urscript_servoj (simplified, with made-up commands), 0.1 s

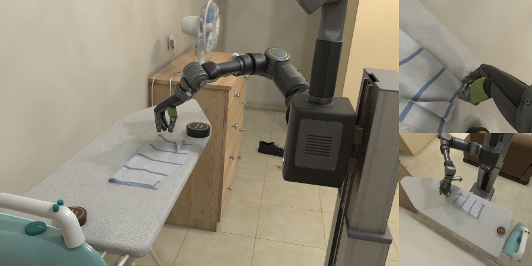R joints 135 60 51 112 82 65 -123, 518 -172 932, -7 -1 -100, 99 -11 -7, 15, tips 16 35 114, 25 73 114, 7 60 114, -11 60 111, -29 97 91. Torso joints 685. Camera 151 1045 1418, 19 -91 -37, -98 -22 4
servoj([2.3618, 1.0445, 0.8864, 1.9490, 1.4304, 1.1326, -2.1476])
rq_move(209)
set_thumb([0.016, 0.035, 0.114])
set_index([0.025, 0.073, 0.114])
set_middle([0.007, 0.060, 0.114])
set_ring([-0.011, 0.060, 0.111])
set_little([-0.029, 0.097, 0.091])
set_torso([0.685])

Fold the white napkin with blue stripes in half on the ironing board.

servoj([2.3621, 1.0427, 0.8863, 1.9494, 1.4296, 1.1338, -2.1449])
rq_move(226)
set_thumb([0.016, 0.040, 0.113])
set_middle([0.007, 0.059, 0.114])
set_little([-0.030, 0.097, 0.091])
